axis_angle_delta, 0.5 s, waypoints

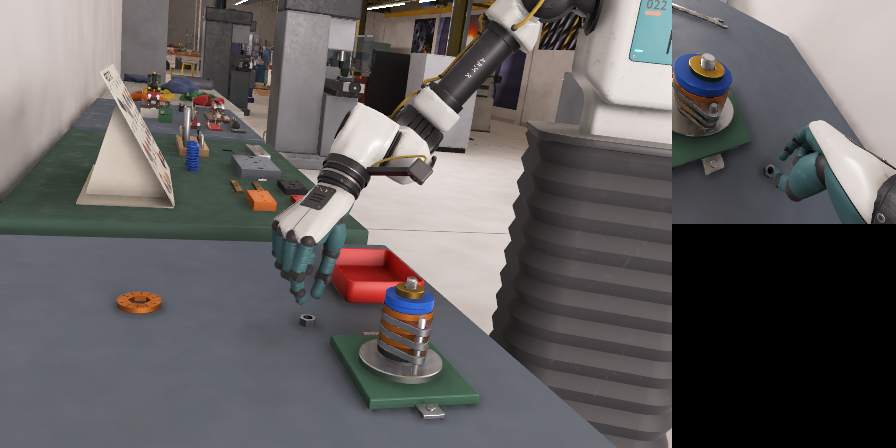R 427 -445 45, 0 -1 -100, 90 -43 0, 5, tips 16 33 122, 16 63 124, 6 43 72, -10 40 64, -22 39 58. Base. Camera 1173 -292 333, -95 -17 -25, -20 97 11

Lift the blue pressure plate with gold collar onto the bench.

position: 0.0 0.0 0.4; rotation: -0.67 0.14 0.73 0.2; gripper: 1.6; thumb: -0.1 -1.0 0.2; index: -0.1 0.8 0.2; middle: 0.0 0.0 0.4; ring: 0.0 0.0 0.2; little: 0.0 0.0 0.2
base: 0.0 0.0 0.0
